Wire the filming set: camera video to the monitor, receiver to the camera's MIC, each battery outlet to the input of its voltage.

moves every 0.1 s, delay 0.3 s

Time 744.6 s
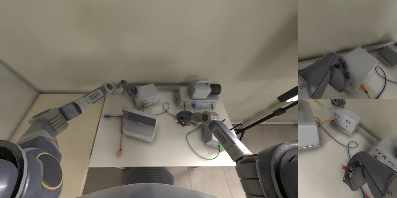C556 R554691325481596482461510591000t518536606i518557608m507545563r490543556l478542551e599623240 L481673372565574484488489401004t517467606i518440607m506456574r490460566l478461560e410606290 E500556

R486500512495518502500
R486499512495517502500 Li495482507
R485500511495517502500
R485500511495518502500 Lm500499499
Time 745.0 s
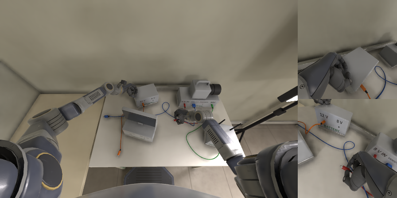C556 R548691329473594481484515598000t518536606i518557608m507545563r490543556l478542551e592628240 L481673372565574484488489401003t517467606i518440607m506457575r490460566l478461560e410606290 E500556

R486500512495518502500
R486500512495518502500
R486500511495518502500t501507497i502491494
R486500511495518501500
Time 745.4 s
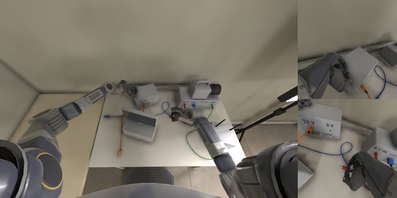C556 R541690333465592482510523597000t517536606i518557608m507545563r490543556l478542551e581633242 L481673372565574484488489401004t517467606i518440607m506456574r490460566l478461560e410606290 E500556

R486500512495518501500
R486499512496518502500
R486499512496518502500 Lm499500500r499500500
R485500511495518502500
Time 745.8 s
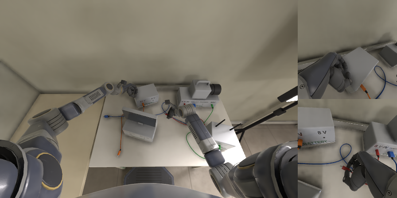C556 R534689338459590486535530589000t518536606i519556608m507545563r490543556l478542551e574635247 L482673372565574484488489401004t517467606i518440607m506456574r490460566l478461560e411606290 E500556

R485500511495518503500
R486500511495518503500 Lm501500500
R486499511495517502500e499493527
R485499511495517502500e497492527
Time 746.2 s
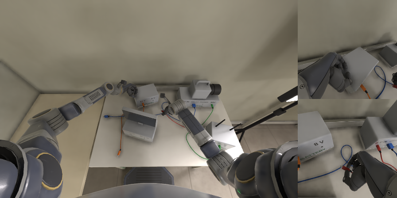C556 R527689342453588492557537574000t518536606i519556608m507545563r490543556l478542551e574634256 L481673372565574484489489401004t517467606i518440607m506456574r490460566l478461560e411606290 E500556

R485500511495518502500e493493525
R485500511495518502500e491493524 Lm500500501
R486499512495517502500e490492524
R488500515496514502500 Lr500500501
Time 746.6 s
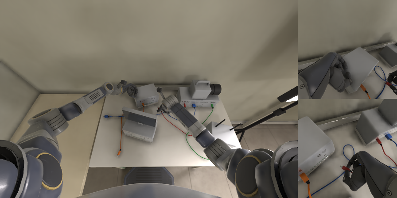C556 R520688347449586499572544553000t518536606i519556608m507545563r490543556l478542551e573631267 L481673372566574484489489401004t517467606i518440607m506456574r490460566l478461560e411606290 E500556

R490501517497510502500
R493500516
R496500512500501500500
R499501507 Lr500499500
